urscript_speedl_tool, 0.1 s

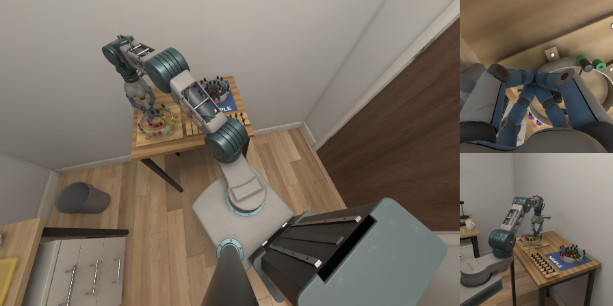R -425 591 571, -6 100 -4, 58 0 -82, 8, tips 0 -19 157, 12 0 158, 0 8 152, -13 0 158. Base. Camera 650, 0 89 46, 100 0 0

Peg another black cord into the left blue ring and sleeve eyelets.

speedl(in_tool([0.001, -0.013, -0.002, 0.00, 0.00, 0.00]), a=5)
rq_move(241)
set_thumb([0.000, 0.000, 0.000])
set_index([0.000, 0.000, 0.000])
set_middle([0.000, 0.000, 0.000])
set_ring([0.000, 0.000, 0.000])
set_base([0.000, 0.000, 0.00])
